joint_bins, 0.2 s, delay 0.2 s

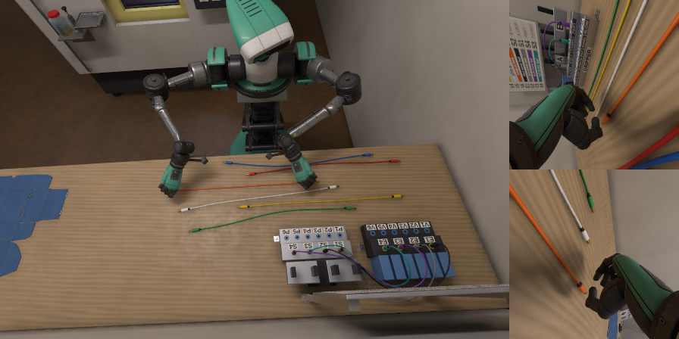R joints 125 63 -114 96 -133 71 -151, 631 -434 40, 1 -63 -77, 100 1 0, 5, tips 18 32 106, 18 61 108, 6 43 74, -10 40 66, -21 39 59. L joints 125 29 -113 95 57 -90 54, 620 185 40, -1 63 -78, -100 -1 0, 4, tips 18 -33 107, 18 -61 107, 6 -43 74, -10 -40 66, -22 -39 59. Torso joints 156. Base. Camera 1040 -23 1003, -45 -3 -89, 3 100 -5

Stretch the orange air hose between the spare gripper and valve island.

128 128 128 127 128 128 128 14 128 128 128 128 128 128 128 128 128 128 128 128 128 128 128 128 128 128 127 128 128 128 12 128 128 128 128 128 128 128 128 128 128 128 128 128 128 128 128 128 128 128
